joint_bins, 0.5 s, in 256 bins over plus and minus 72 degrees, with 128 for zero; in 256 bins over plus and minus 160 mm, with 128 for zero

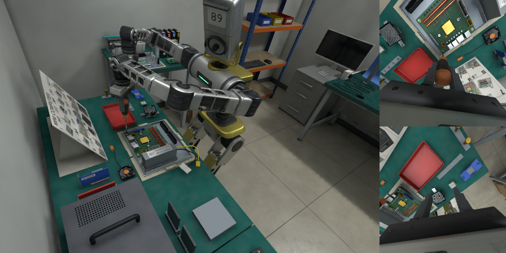R joints 97 77 -76 120 -78 107 74, 341 -330 220, 0 0 -100, -50 -87 0, 52. L joints 101 -9 -91 62 101 -93 -159, 450 -106 190, 0 0 -100, 76 64 0, 28. Torso joints 370. Base. Camera 677 675 777, -47 -60 -64, -84 52 13

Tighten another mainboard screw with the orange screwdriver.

128 128 128 128 128 128 128 121 129 128 129 128 129 127 140 43 128 128 128 128
